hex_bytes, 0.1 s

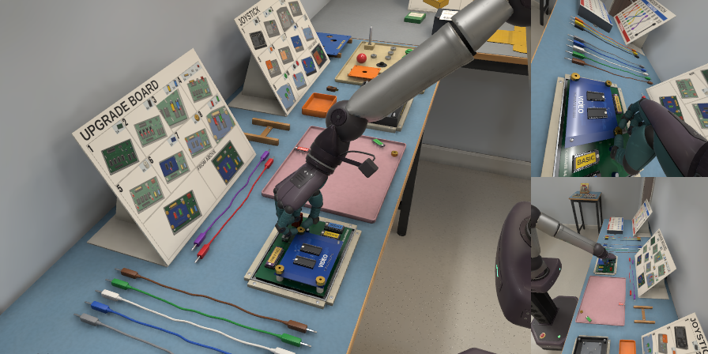R 48 664 759, 0 100 0, -86 0 -51, 4, tips 17 33 106, 18 60 108, 7 45 69, -10 41 63, -21 40 57. Base. Camera 693, -2 57 82, 100 3 0

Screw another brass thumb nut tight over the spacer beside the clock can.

800800800800800800EAC7E6803808815807807800800800800800800800800800800800800
